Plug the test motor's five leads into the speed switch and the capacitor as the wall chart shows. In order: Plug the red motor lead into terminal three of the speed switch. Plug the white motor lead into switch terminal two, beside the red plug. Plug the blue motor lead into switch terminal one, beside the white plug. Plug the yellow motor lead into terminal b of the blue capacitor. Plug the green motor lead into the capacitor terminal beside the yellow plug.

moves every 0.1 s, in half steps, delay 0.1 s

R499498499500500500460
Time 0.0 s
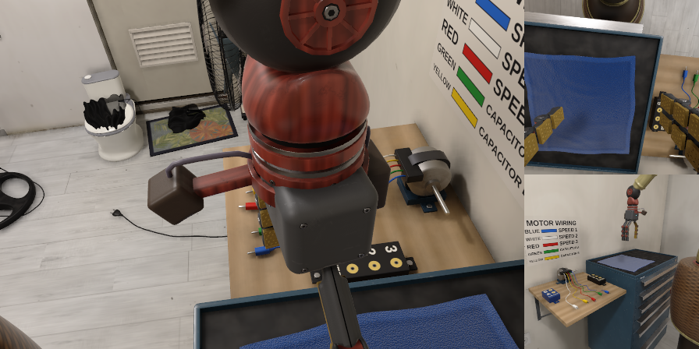C544 R500585298500600500477500597132e417453285

R496498504500494500460
R494500511500482500460
R491506525501466499500
R488514539501450499500
R487522555503436497460
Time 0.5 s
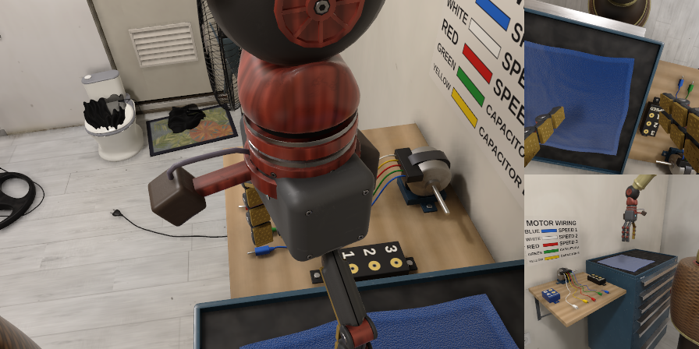C544 R499587302501600500460500592128e417453286

R485528568503424497460
R480534580503420497460
R477540594504418499460
R476546604506416497460
R476550610507416499460
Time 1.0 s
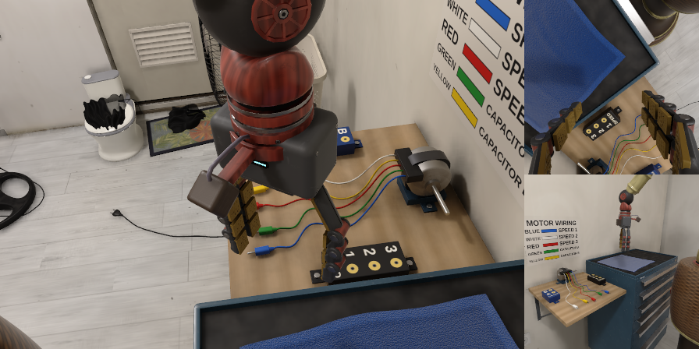C544 R494598325501600502407500538080e422457295

R476552610506416500460
R476554610506416500460
R474556611506416500466
R474558611507416502500
R477558609507416502500
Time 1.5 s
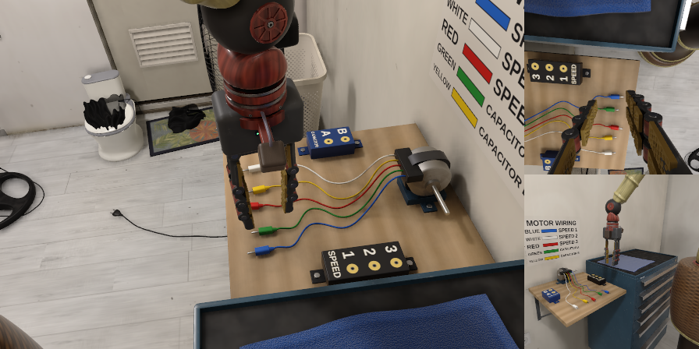C544 R488613355497600505407499463035e431466312

R479558604507418502500
R480556594506418503500
R482556582506416503500
R486552566506418503500
R489548552506422503500
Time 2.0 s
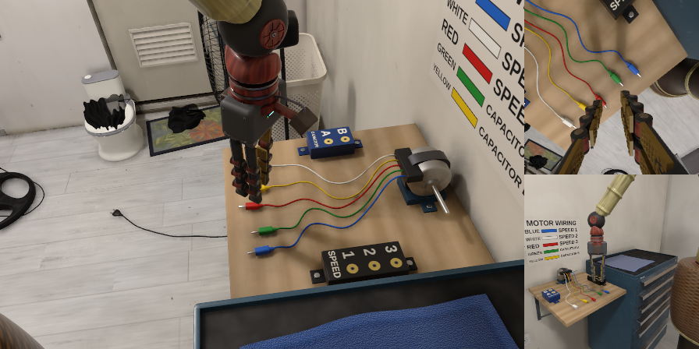C544 R484627377491600503451499413028e437477327

R492542538504432501500
R495540524503446500500
R497532511501464501500
R497526503501480501500
R499518499503492500500
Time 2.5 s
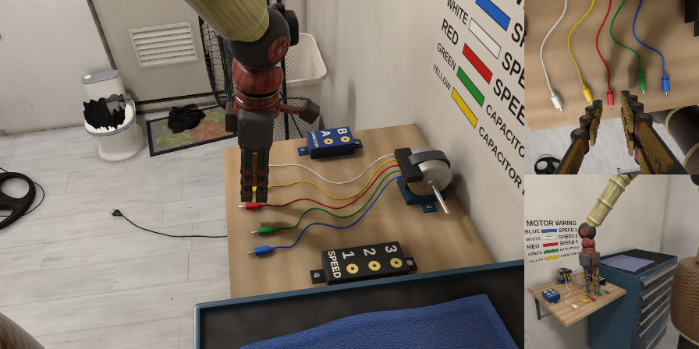C544 R483639385488599499498499400028e442489338

R499512496
R499504496501500499500
hold
R499496499
R499496499500500500500
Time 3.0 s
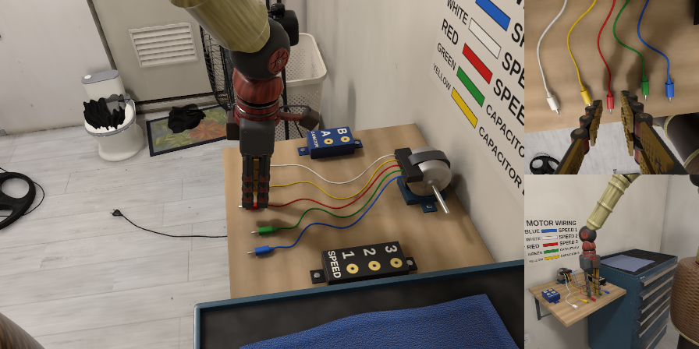C544 R483641385489599500500500400028e443490338

R500496497500500500493
R501504499
R507516502
R506526500
R504526499
R500520497
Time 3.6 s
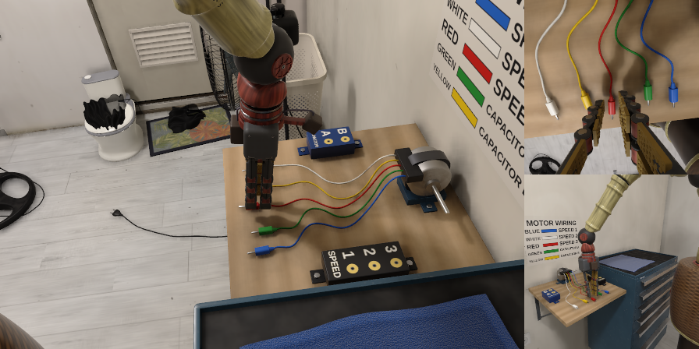C544 R484644386488599500500500400021e444493340

R497514497
R497508497
hold
hold
R499500499500498500479
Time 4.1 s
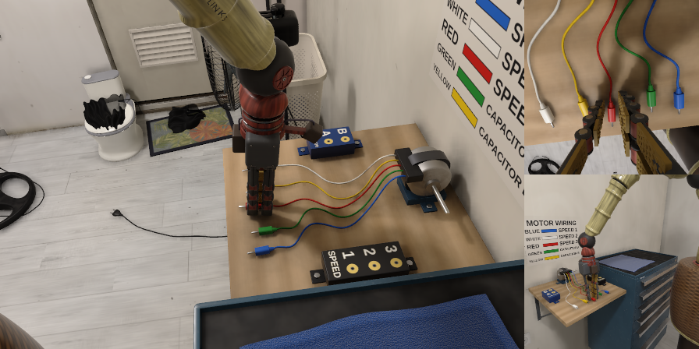C544 R484648386489599500500500400021e446496341

hold
hold
hold
hold
hold
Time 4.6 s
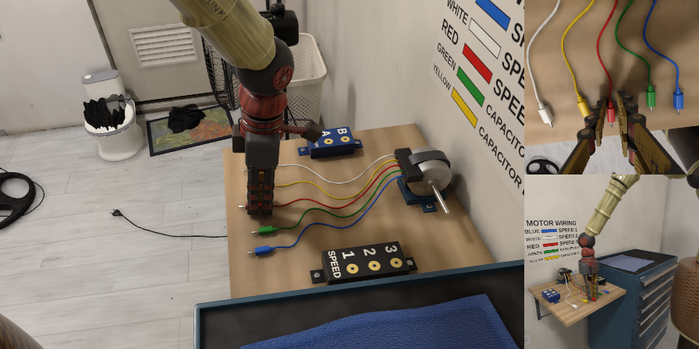C544 R484648385489599499500499400012e446496341

hold
hold
hold
R497490497499502493500
R497478497496504484500
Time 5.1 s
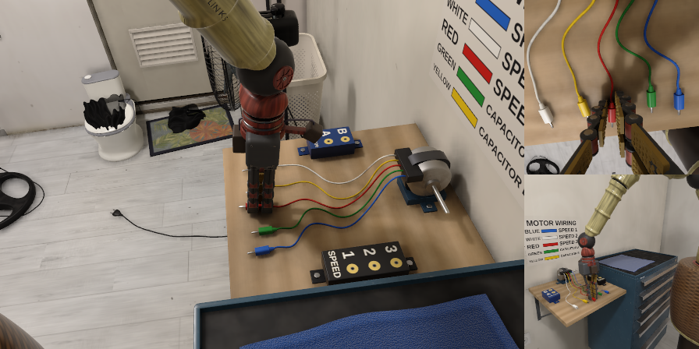C544 R484648386489599499500499400011e446496341

R497460494492508472500
R502448490488510462500
R513438482485510456500
R530436474484512455500
R549436464485512453500
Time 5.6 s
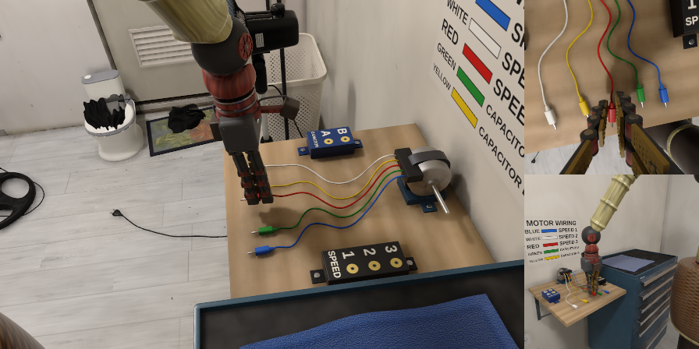C544 R486637383518598490492492401011e432485340

R563442453487512452500
R574452442487510452500
R581466437489508452500
R584480435491504450500
R586492433494502450500
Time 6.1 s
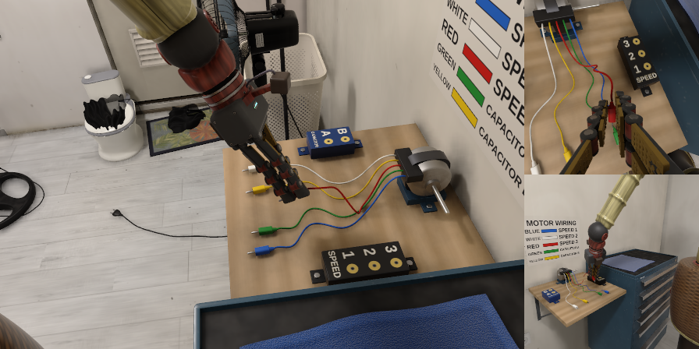C544 R504626371553582478479488403011e428486336

R586500430494500450500
R584502432496498450500
R577504436496494450500
R567506443498490449500
R553510451498486449500
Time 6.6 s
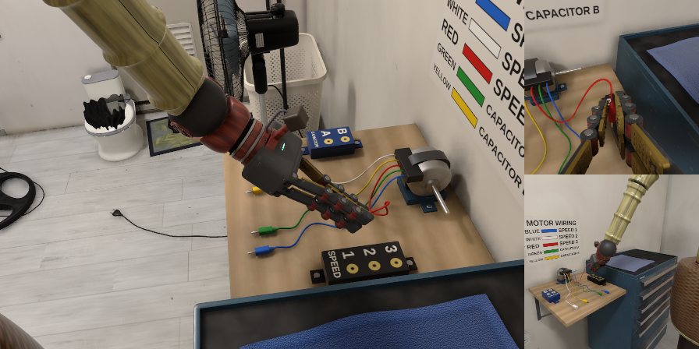C544 R525627354582552477477493403011e433502332

R540514464499482450500
R524518473498482452500
R512518483499482456500
R502514490499486467500
R499508496500492480500
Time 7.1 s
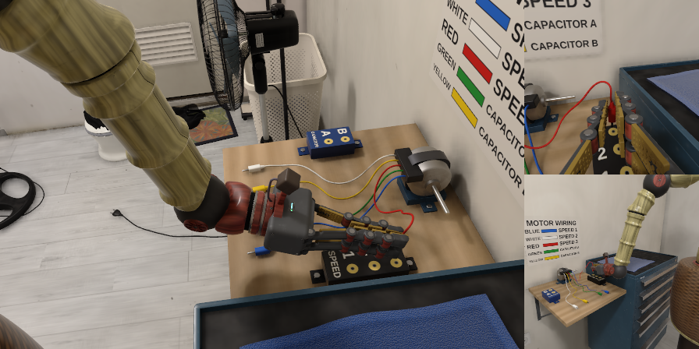C544 R533632348597519488488499401011e439520332

hold
R499498496500498497500
hold
hold
hold
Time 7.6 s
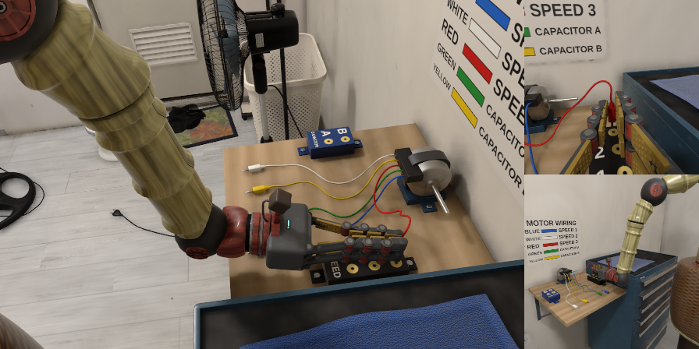C544 R533633347599510492492500400011e440526332

hold
R497494497
R496492496
hold
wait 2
R500498497
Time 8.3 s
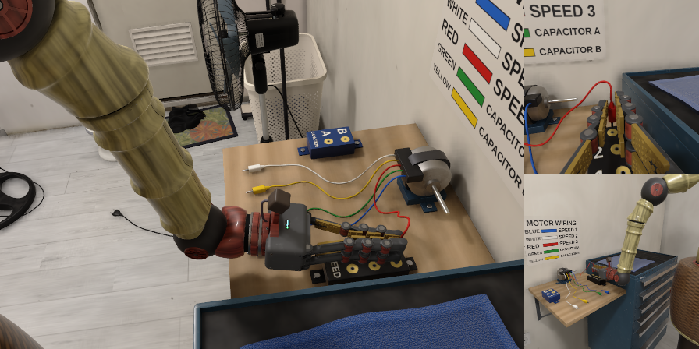C544 R533633347599510492492500400011e440526332

R500500497
R500502497499500501500
R499504499
R497506497
R497508497
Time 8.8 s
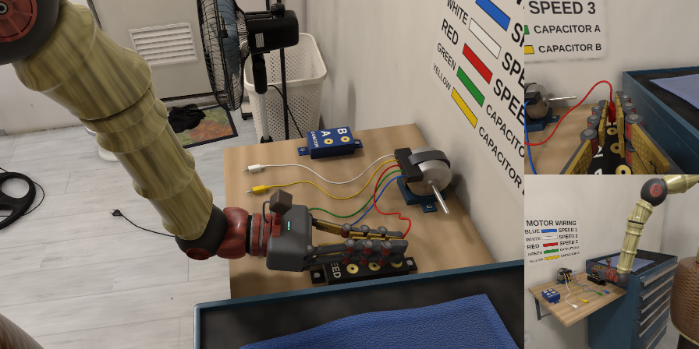C544 R533634347599511492492499400011e441527332

R497506497
R499506499501500501500
R499506499
R497510497
R496510496499500501500
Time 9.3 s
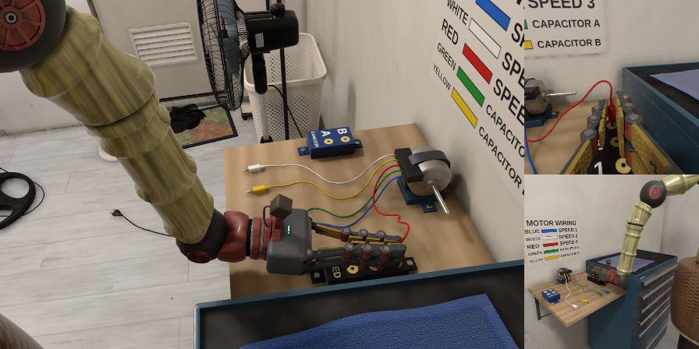C544 R533637347599511492492499400011e441529332

R496512496
R496514496
R496516496499500504500
R494518494500500506500
R494522494
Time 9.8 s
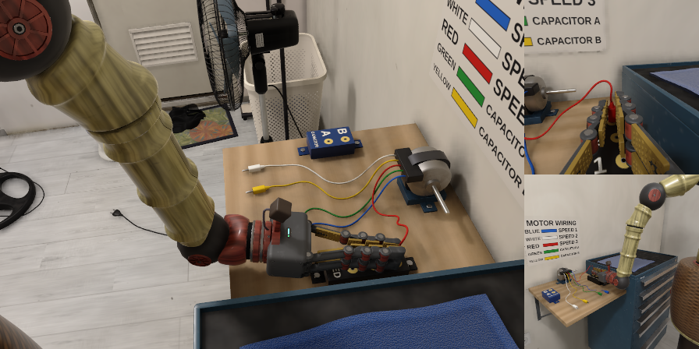C544 R533639347599511492492498400011e442531333

R493522493498500507500
hold
hold
R496508493501500504500
R497500494503500503500
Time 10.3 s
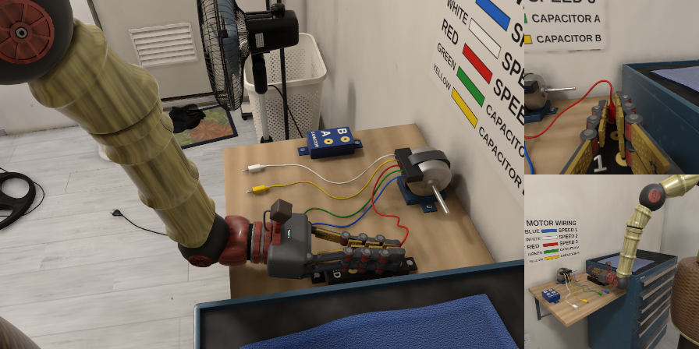C544 R533639347599510492492498400011e442532333

R499496496501500501500
R499494496
R499492496501500499500
hold
hold
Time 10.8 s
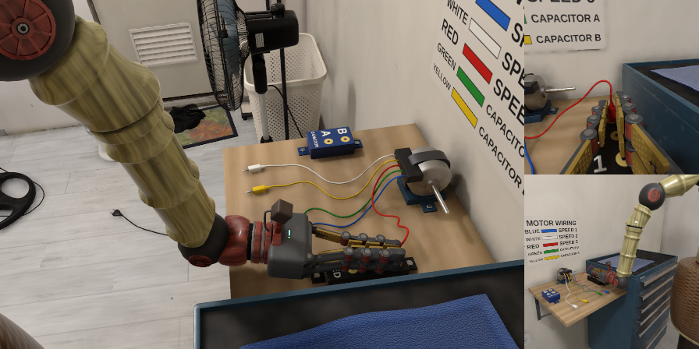C544 R533639347599511492492499400011e442531333

hold
hold
R497496497500500500500
hold
hold
hold
R499496499
hold
hold
hold
R499496499500500500510
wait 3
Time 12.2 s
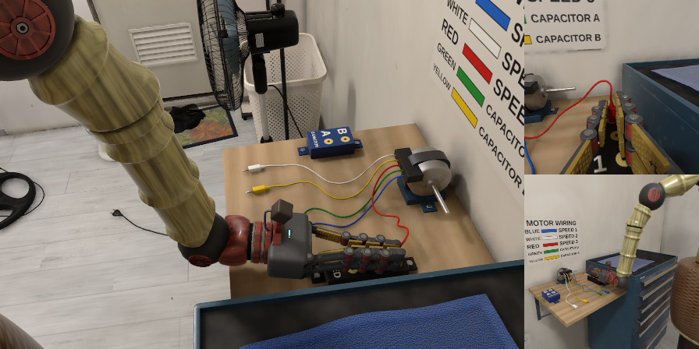C544 R533639347599511492492499400011e442531333

hold
hold
R496496496501500501500
R490490496501502507500
R483484497500506517500
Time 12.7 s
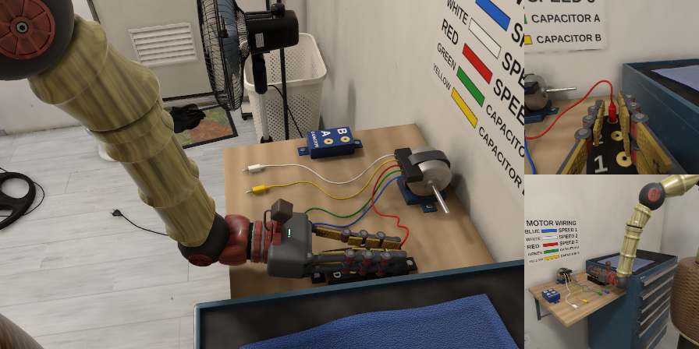C544 R533639347599512492492499400021e442530333

R476476504500510528500
R470474509499514540500
R467470524501512547500
R466470536499510548500
R458472557499508548500
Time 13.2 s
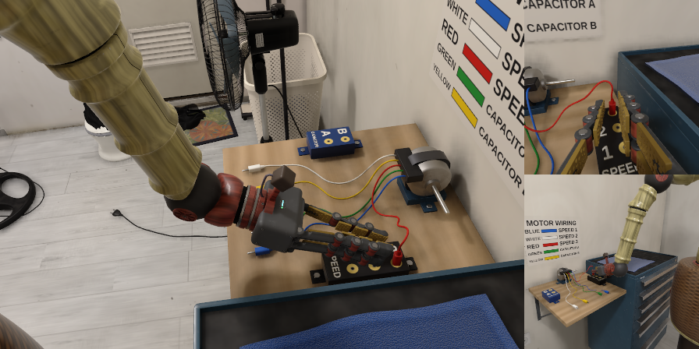C544 R526634351590541484484496401021e434506333

R448476576499506548500
R435478594499502548500
R425484604502498548500
R421488608502496548500
R419490609502492548500
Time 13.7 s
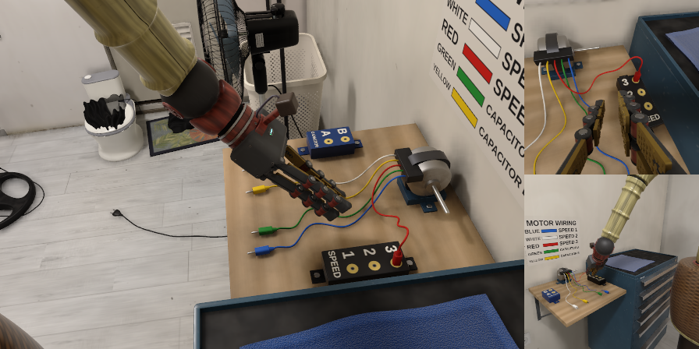C544 R510629373565574482485489402021e428490340

R421496611504488550500
R424502608505486548500
R429512599506486550500
R435522588508484548500
R448532570509482550500
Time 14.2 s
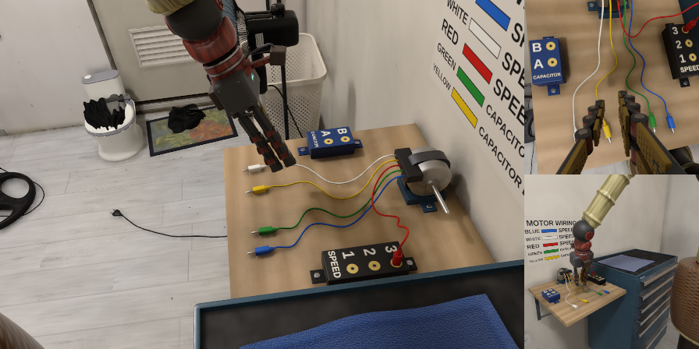C544 R493630398535593488498488401021e429487347

R462536553509482550500
R478536535509484550500
R488532520509486544500
R496526507507490530500
R497516500505494517500
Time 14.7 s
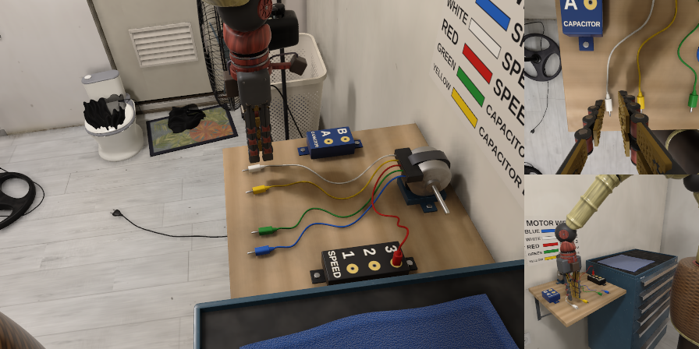C544 R485639411496600496516497401021e440497353

R497506497
hold
hold
hold
hold
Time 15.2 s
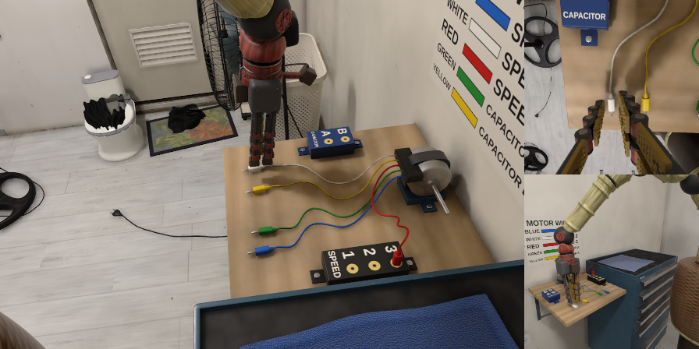C544 R485641411489599498518500402021e443500353

R500498497
R500506497500498500500
R500516497
R499524499
R500522500
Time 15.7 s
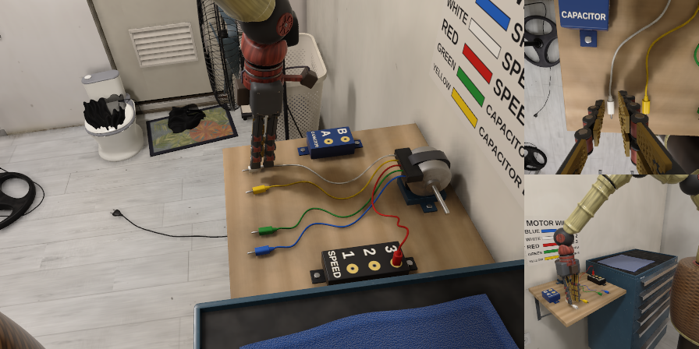C544 R485644411489599498519500402021e444502353

R499516499
R499510496
hold
hold
R499498499500500500479
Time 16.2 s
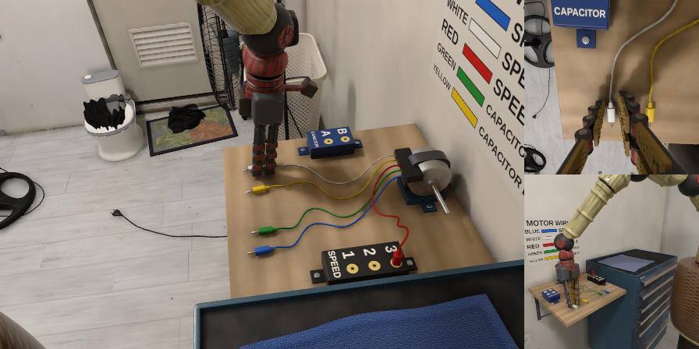C544 R485648411489599498519500402021e445505354

hold
hold
hold
hold
hold
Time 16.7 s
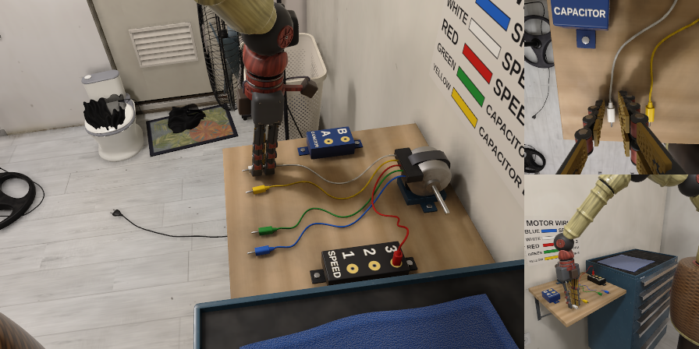C544 R485648411489599497519500402019e445505355

R497498497
hold
hold
hold
R497496497
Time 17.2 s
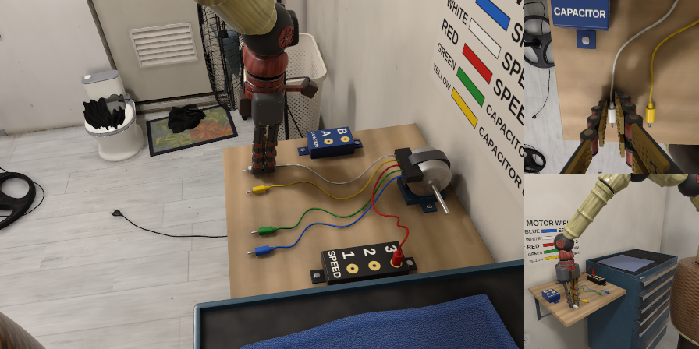C544 R485648411489599498519500402011e445505355

R497488497499502493500
R496478496499504484500
R499462493496510470500
R500450483495514460500
R510438470492516455500
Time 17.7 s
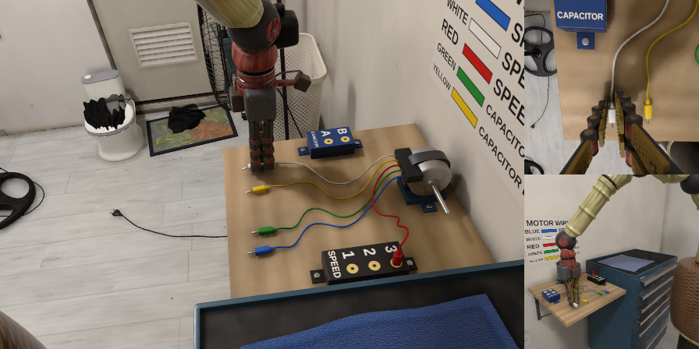C544 R485645411499600497516497401011e440500354

R520434455492518452500
R536436437492518452500
R549442421494516453500
R561452405494516453500
R567464393495514452500
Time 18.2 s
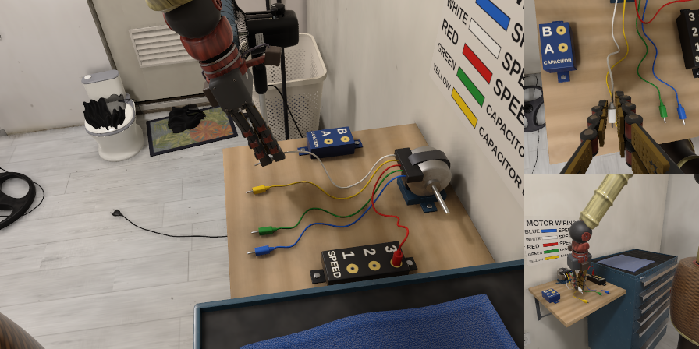C544 R493629396541591488496489401011e427486346

R569480388494512450500
R569492388496510450500
R569500388498506449500
R569502388499502450500
R565504395499500450500
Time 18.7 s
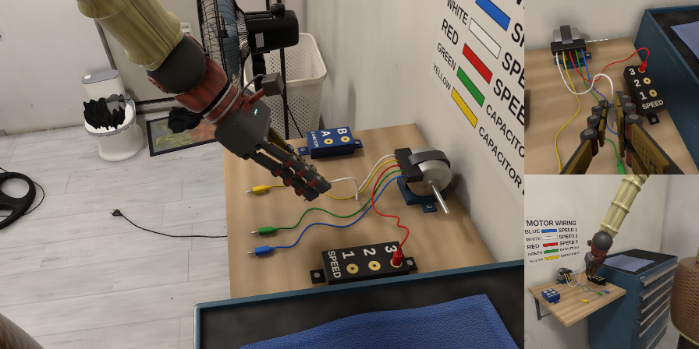C544 R511626368573566481484490402011e428492337

R558506407501498452500
R545512423502494451500
R533516440501490449500
R520522458499488450500
R512520475499488456500
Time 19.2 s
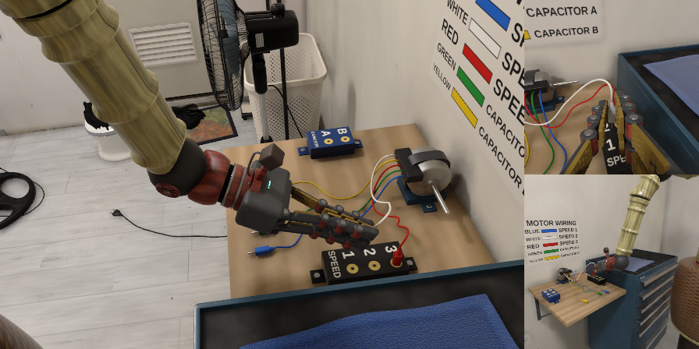C544 R523629349592535485485497401011e434506334

R503516486499490467500
R499510493500494480500
R497502494502498490500
hold
hold
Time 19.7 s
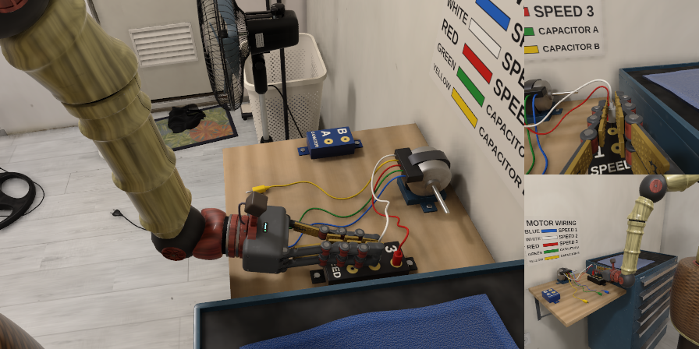C544 R524634346599511492492500400011e439524336

Re494510494
hold
hold
R497498497
R497502497
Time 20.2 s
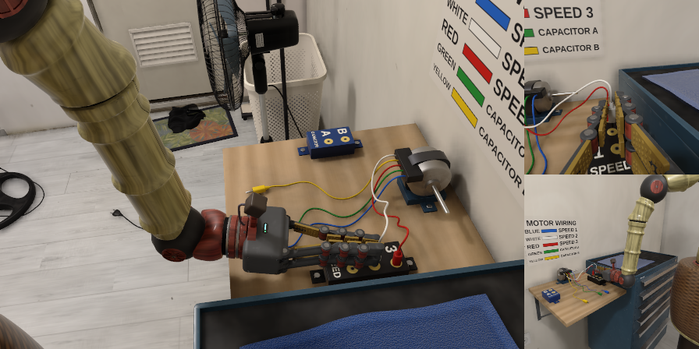C544 R525634346599511492492500400011e439524335

R497506497
R499508499
R499506499
R499506499499500501500
R497508497
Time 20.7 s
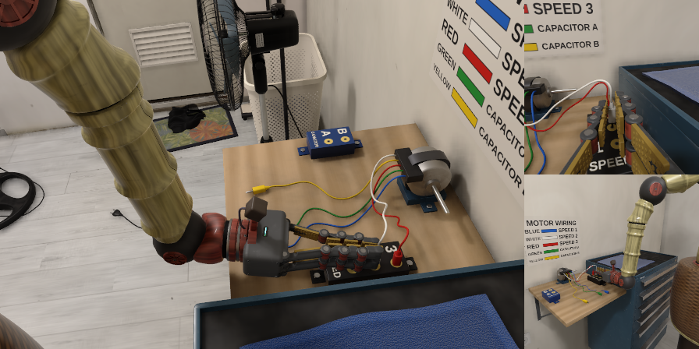C544 R524636347599511492492500400011e439526336

R497510497
R496512496500500503500
R496512496
R496512496
R494516494
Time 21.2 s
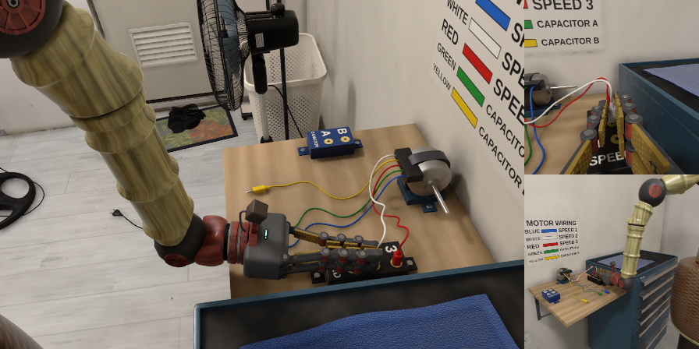C544 R524638347599511491491500400011e440528337

R494520494500500506500
R494522494498500507500
R493520493
hold
hold
